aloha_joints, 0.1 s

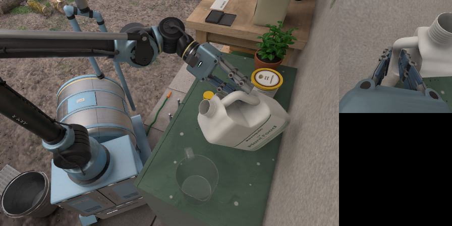R joints -93 -8 109 -69 62 -35, 441 578 282, 80 50 -33, -4 -51 -86, 25. Camera 761 313 712, -59 11 -80, 31 95 -9
[-1.616, -0.132, 1.906, -1.200, 1.085, -0.608, 0.21]

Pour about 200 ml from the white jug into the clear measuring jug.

[-1.650, -0.113, 1.909, -1.189, 1.119, -0.674, 0.00]
